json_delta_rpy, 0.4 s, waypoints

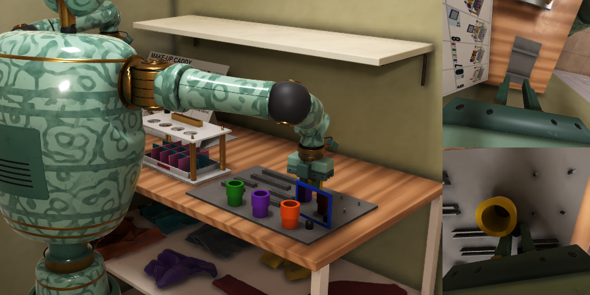R 353 -514 25, 0 0 -100, -13 -99 0, 19. L 589 288 227, -1 0 -100, -95 32 1, 27. Base. Camera -1055 -1008 685, 83 44 -33, 47 -88 -1

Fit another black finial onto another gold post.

{"right": {"position": {"x": 5.4, "y": 135.8, "z": 77.6}, "rotation": {"roll": 0.3, "pitch": 0.0, "yaw": -0.5}, "grip": 0.00}, "left": {"position": {"x": 0.2, "y": 0.2, "z": -0.1}}, "base": {"forward": -0.1, "left": -0.1, "turn_left": 0.0}}
